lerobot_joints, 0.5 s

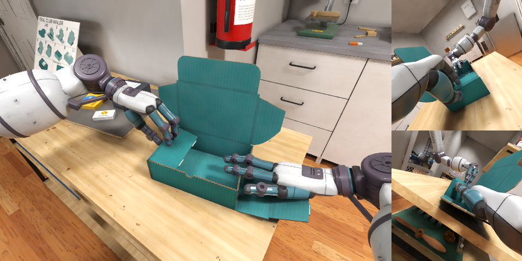R joints 46 35 -29 72 108 -83 -89, 637 -205 -25, -10 48 -87, -4 87 48, 36, tips 72 128 92, 39 180 116, 3 189 123. L joints 43 35 -29 98 98 -66 -65, 625 77 82, 4 -46 -89, -6 89 -46, 20, tips 21 -38 153, 30 -79 155, 6 -78 153. Torso joints 501. Base. Camera 298 -211 441, 68 39 -62, 47 -88 -3
{"right_j1.pos": 45.9, "right_j2.pos": 35.1, "right_j3.pos": -28.6, "right_j4.pos": 72.1, "right_j5.pos": 108.3, "right_j6.pos": -83.3, "right_j7.pos": -89.3, "right_grip.pos": 30, "right_thumb_x.pos": 72.3, "right_thumb_y.pos": 128.2, "right_thumb_z.pos": 91.6, "right_index_x.pos": 38.6, "right_index_y.pos": 180.3, "right_index_z.pos": 115.8, "right_middle_x.pos": 2.8, "right_middle_y.pos": 189.3, "right_middle_z.pos": 123.4, "left_j1.pos": 43.1, "left_j2.pos": 35.1, "left_j3.pos": -29.2, "left_j4.pos": 97.6, "left_j5.pos": 97.6, "left_j6.pos": -66.3, "left_j7.pos": -65.0, "left_grip.pos": 17, "left_thumb_x.pos": 21.5, "left_thumb_y.pos": -37.7, "left_thumb_z.pos": 152.8, "left_index_x.pos": 29.9, "left_index_y.pos": -78.5, "left_index_z.pos": 154.8, "left_middle_x.pos": 5.8, "left_middle_y.pos": -78.1, "left_middle_z.pos": 153.4, "t1.pos": 501.0, "forward.pos": 0.0, "left.pos": 0.0, "turn_left.pos": 0.0}

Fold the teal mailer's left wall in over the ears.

{"right_j1.pos": 46.0, "right_j2.pos": 35.3, "right_j3.pos": -29.4, "right_j4.pos": 72.5, "right_j5.pos": 106.7, "right_j6.pos": -82.7, "right_j7.pos": -89.1, "right_grip.pos": 17, "right_thumb_x.pos": 71.9, "right_thumb_y.pos": 128.4, "right_thumb_z.pos": 91.7, "right_index_x.pos": 40.0, "right_index_y.pos": 169.5, "right_index_z.pos": 126.7, "right_middle_x.pos": 5.7, "right_middle_y.pos": 185.9, "right_middle_z.pos": 128.7, "left_j1.pos": 47.5, "left_j2.pos": 35.4, "left_j3.pos": -36.0, "left_j4.pos": 98.2, "left_j5.pos": 86.3, "left_j6.pos": -68.0, "left_j7.pos": -56.8, "left_grip.pos": 17, "left_thumb_x.pos": 21.6, "left_thumb_y.pos": -37.5, "left_thumb_z.pos": 152.8, "left_index_x.pos": 29.8, "left_index_y.pos": -78.1, "left_index_z.pos": 154.3, "left_middle_x.pos": 5.7, "left_middle_y.pos": -78.5, "left_middle_z.pos": 155.0, "t1.pos": 499.9, "forward.pos": 0.0, "left.pos": -0.1, "turn_left.pos": 0.0}
